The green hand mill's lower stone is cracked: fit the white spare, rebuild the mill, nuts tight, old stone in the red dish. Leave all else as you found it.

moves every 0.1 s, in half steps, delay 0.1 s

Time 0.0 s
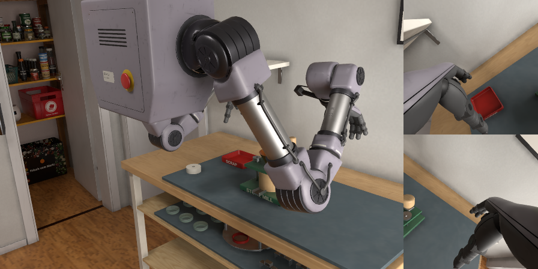C518 R589598522500600500577500564096t515488623i526605624m505606625r484606622l460602603e547601448 L526607627500600500423500436096t515512623i526395624m505394625r484394622l460398603e464601560

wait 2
Rr501490501l500498501
Rr504458494l505476507
Rr505437467l511447495
Rr504448447l512439467
Rr501477456l507461453
Rr500496478l502489465
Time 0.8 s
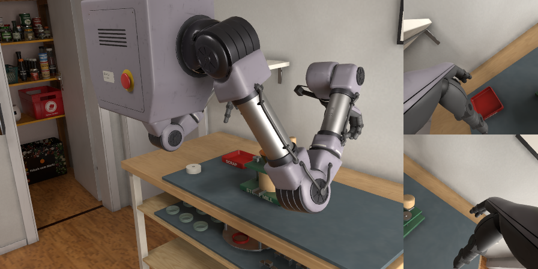C518 R589598522500600500577500564096t515488623i526605624m505606625r489540581l473540587e547601448 L526607627500600500423500436096t515512623i526395624m505394625r484394622l460398603e464601560

Rr500499493l499502485
Rr500500495l500501494
hold
R496502502502498502500
R492504504504496504500
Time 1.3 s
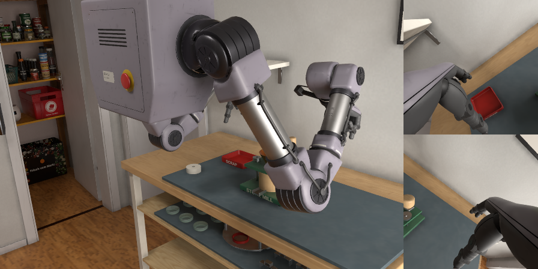C518 R589598522500600500577500564096t515488623i526605624m505606625r489540567l473538560e547601448 L526607627500600500423500436096t515512623i526395624m505394625r484394622l460398603e464601560

R486508505504496506500
R481510509506494508500
R473512513509492513500
R467512512513490517500
R461512512515488519500
